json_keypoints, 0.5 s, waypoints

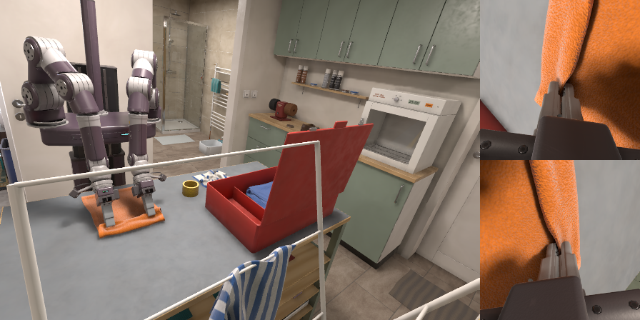R 431 -68 865, 64 0 -77, 77 -1 64, 5. L 434 74 866, 64 0 -77, -77 0 -64, 6. Base. Camera 1230 -202 1462, -70 61 -38, 61 78 13
{"right": {"points": [354.3, -68.0, 957.6, 421.4, -68.4, 857.3, 440.5, -68.6, 873.2]}, "left": {"points": [357.3, 73.9, 957.9, 423.9, 74.1, 857.2, 444.0, 74.2, 873.9]}, "base": [0.0, 0.0, 0.000]}

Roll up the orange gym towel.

{"right": {"points": [358.4, -69.0, 959.4, 420.7, -69.2, 855.1, 450.0, -69.5, 879.5]}, "left": {"points": [361.6, 73.0, 961.8, 423.7, 73.2, 857.4, 453.0, 73.4, 881.7]}}
